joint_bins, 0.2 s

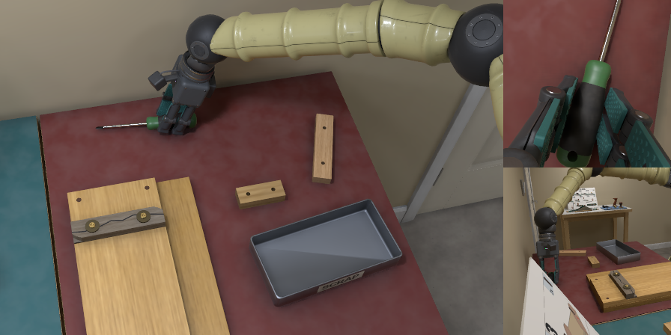R joints 102 25 48 66 -51 -47 -35, 980 -170 26, 17 26 -95, 85 -52 1, 32. Torso joints 663. Base. Camera 274 316 1099, 39 -41 -82, -64 -77 8

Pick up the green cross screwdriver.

128 128 128 128 128 128 127 51 128 128 128 128
